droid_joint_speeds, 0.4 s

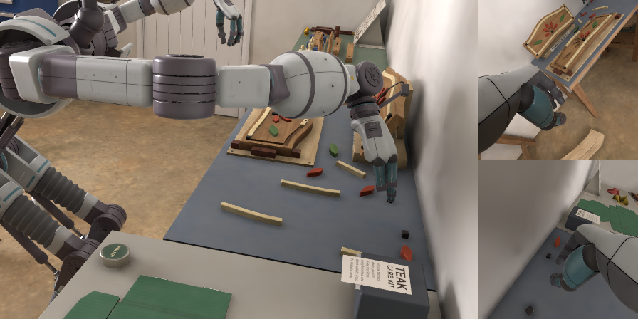R joints 136 30 -104 73 64 -97 138, 967 -260 80, 31 2 -95, 0 -100 -2, 12, tips 22 35 153, 23 80 155, 8 54 93. L joints 148 111 -86 104 110 -84 -34, 453 682 174, 0 0 -100, -86 51 0, 19, tips 21 -38 154, 34 -77 155, 9 -77 155. Torso joints 274. Camera 721 -1272 609, -9 89 -44, 99 13 6

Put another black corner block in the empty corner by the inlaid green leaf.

[-0.11, 0.00, 0.02, -0.23, -0.07, 0.03, 0.06, 0.90, 0.000, 0.000, 0.000, 0.000, 0.000, 0.000, 0.000, 0.000, 0.000, 0.00, 0.00, 0.00, 0.00, 0.00, 0.00, 0.00, 0.84, 0.000, 0.000, 0.000, 0.000, 0.000, 0.000, 0.000, 0.000, 0.000, -0.001]
